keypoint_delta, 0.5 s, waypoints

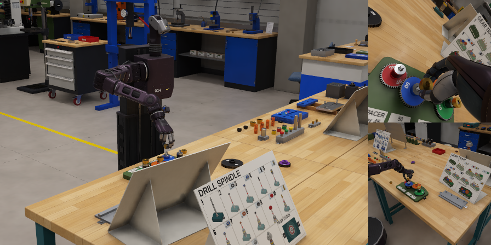R -63 697 1964, -1 100 0, 60 0 -80, 22, tips 12 21 104, 20 55 106, 5 56 105, -9 36 47, -18 35 42. Base. Camera 1671, 0 29 96, 100 -2 0

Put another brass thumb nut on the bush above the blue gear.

R499506498510500489492500512t501509498i499493498m500497499r500499500l500500500 B500500500
